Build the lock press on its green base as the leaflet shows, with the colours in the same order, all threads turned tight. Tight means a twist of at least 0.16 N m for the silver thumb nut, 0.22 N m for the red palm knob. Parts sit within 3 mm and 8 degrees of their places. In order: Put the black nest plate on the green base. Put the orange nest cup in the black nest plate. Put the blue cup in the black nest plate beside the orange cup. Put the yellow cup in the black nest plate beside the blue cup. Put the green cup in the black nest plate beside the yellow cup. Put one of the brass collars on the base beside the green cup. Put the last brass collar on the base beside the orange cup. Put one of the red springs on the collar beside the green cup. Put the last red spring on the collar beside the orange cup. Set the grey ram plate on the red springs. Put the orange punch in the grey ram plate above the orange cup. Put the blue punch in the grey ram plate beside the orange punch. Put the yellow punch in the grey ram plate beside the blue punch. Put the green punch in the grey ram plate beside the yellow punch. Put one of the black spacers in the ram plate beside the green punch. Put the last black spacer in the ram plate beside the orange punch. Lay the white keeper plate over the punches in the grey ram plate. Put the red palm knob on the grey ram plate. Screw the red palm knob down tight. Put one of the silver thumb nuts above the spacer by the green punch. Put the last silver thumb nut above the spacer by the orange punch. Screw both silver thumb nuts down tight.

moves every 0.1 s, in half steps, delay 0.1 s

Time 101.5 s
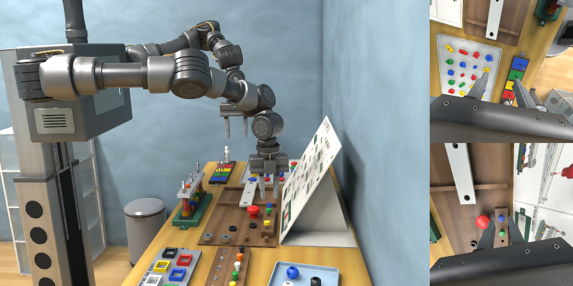C514 R534611532500600500600500500027e483515507 L515583619500600500402500517054e494487670

R500512500
R500524498
R500532498
R500528498e500530506
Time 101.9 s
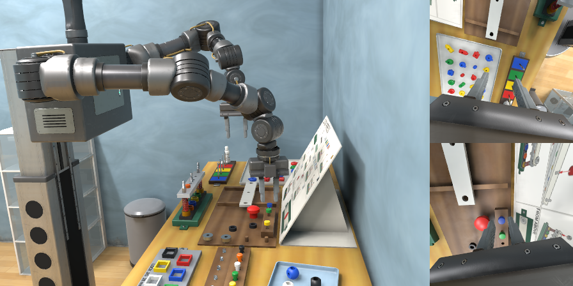C514 R535614532500600500600500500027e483517507 L515583619500600500401500517054e494487670

R498518500
R500506500
hold
hold
R500500500498500500473
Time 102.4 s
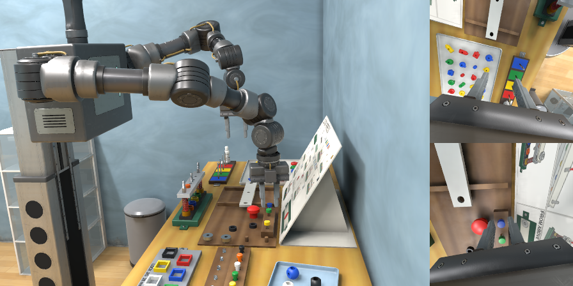C514 R535617532500600500600500500027e483521508 L515583619500600500401500517054e494487670

hold
hold
hold
hold
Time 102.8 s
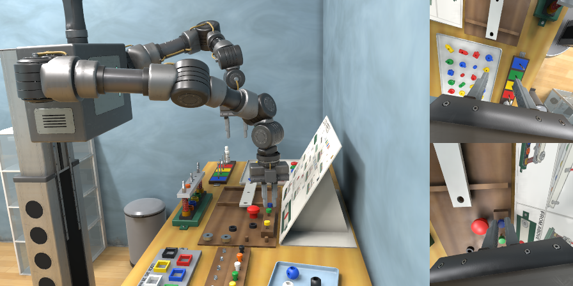C514 R535617532500600499600500500015e483521509 L515583619500600500401500517054e494487670

hold
R500486500
R498472500
R498460500
R492458502
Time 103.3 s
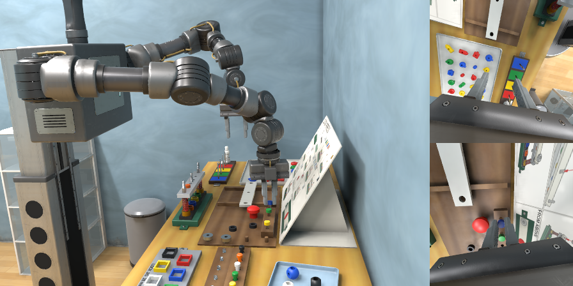C514 R535615532500600499600500500014e483519508 L515583619500600500401500517054e494487670

R472460506500502500500
R445464513500504500500
R421466517502506500500
R405464520502508502500
